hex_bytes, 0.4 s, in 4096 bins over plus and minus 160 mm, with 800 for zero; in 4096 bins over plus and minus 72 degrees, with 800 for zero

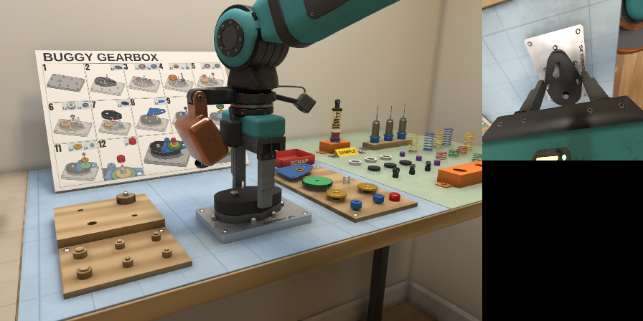R 15 195 546, 0 100 0, 47 0 -88, 69. Camera 1044, 0 26 97, 100 0 0

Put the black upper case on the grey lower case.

80080080080080080047C
